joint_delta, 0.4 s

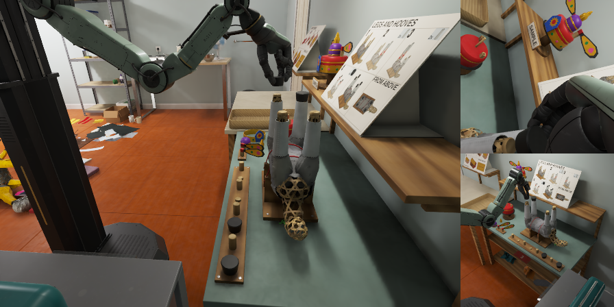R joints 3 49 85 15 -95 -48, 813 14 401, 24 -24 -94, 71 71 0, 30, tips 19 31 148, 31 81 150, 8 80 149, -14 51 68. Torso joints 658. Base. Camera 759 -864 544, -12 89 -43, 99 11 -3

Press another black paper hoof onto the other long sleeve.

R513486472532521506485t503526492i498484496m500488496r500499500 B500500500
